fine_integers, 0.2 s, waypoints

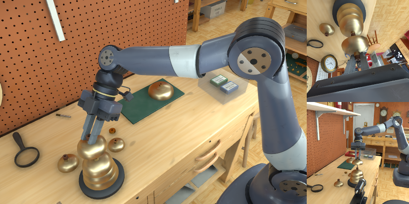R 462 376 217, -17 62 -77, -96 -28 -1, 17. Base. Camera 29 487 715, 58 -46 -67, -63 -77 -2
46220,37561,21738,-21010,15634,7497,1690,0,0,0

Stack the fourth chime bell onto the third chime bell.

46178,37484,21660,-20997,15623,7495,0,2,-3,0
